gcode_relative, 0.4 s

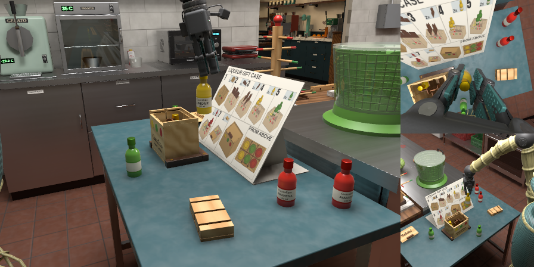R 613 -365 304, 10 -19 -98, -89 -45 0, 22. Base. Camera -126 -859 417, 77 55 -32, 57 -82 -2

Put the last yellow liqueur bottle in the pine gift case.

G91 G1 X23.4 Y103.0 Z-7.8 A0.3 B0.3 C-9.5 S0.0
